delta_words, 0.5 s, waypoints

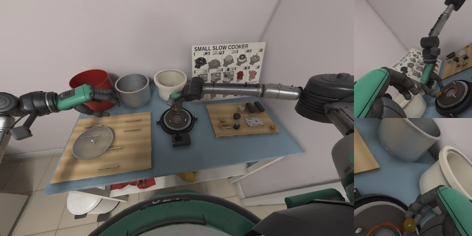R 1 463 425, 1 100 1, -58 0 81, 17, tips 14 32 124, 24 64 126, 5 64 125, -10 42 56, -22 41 52. L -236 316 291, 51 81 28, -72 58 -38, 46, tips 15 -16 125, 24 -77 125, 6 -77 125, -10 -40 66, -21 -39 60. Base. Head -9 48. Camera 513, 1 79 62, 100 -1 0

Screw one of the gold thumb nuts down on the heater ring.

R left 2 tipaway 1 cw 60 close 15t502514496i498490497m500493498r500500499l501500500 L away 1 open 1t500501500i500501500m500501500r500500500l500500500 B500500500 E502500
